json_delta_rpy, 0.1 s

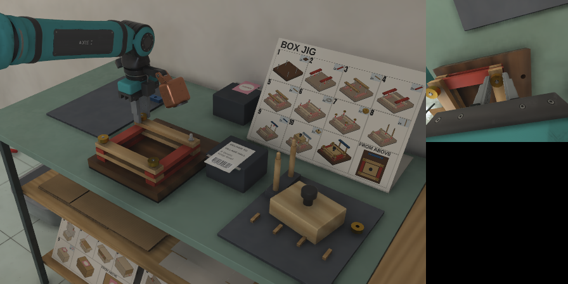R 653 -50 92, 0 0 -100, 99 -13 0, 26. Base. Camera -252 -759 730, 74 40 -54, 47 -88 -1

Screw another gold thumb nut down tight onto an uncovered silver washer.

{"arm": {"position": {"x": 0.0, "y": -0.3, "z": 0.5}, "grip": 0.37}}
